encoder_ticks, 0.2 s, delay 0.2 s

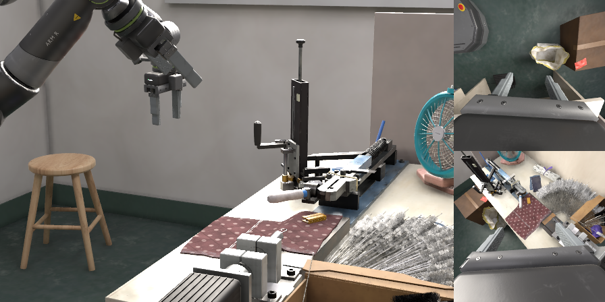R joints 55 -21 85 14 -100 161, 614 129 364, 37 57 -73, 80 -60 -6, 110. L joints -35 95 92 93 -57 -16, 288 649 163, -3 6 -100, 19 98 5, 69. Torso joints 752. Camera 1244 -1007 549, -42 88 -24, 90 43 -1
2674,1806,3016,2202,915,3883,110,1646,3129,3095,3101,1404,1864,69,752

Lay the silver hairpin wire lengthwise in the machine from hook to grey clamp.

2674,1805,3014,2201,917,3883,110,1966,2854,3229,2688,1043,1840,16,753
